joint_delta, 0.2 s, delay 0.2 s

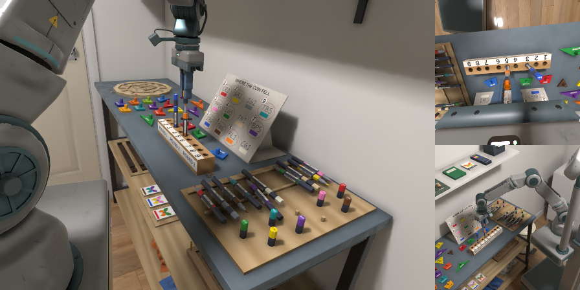R joints -51 35 7 84 -4 61 48, 388 473 178, 0 0 -100, -18 98 0, 13. Torso joints 518. Base. Camera 202 -280 391, 33 84 -43, 94 -33 7

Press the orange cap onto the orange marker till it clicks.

R499517498516498467502488 B500500500
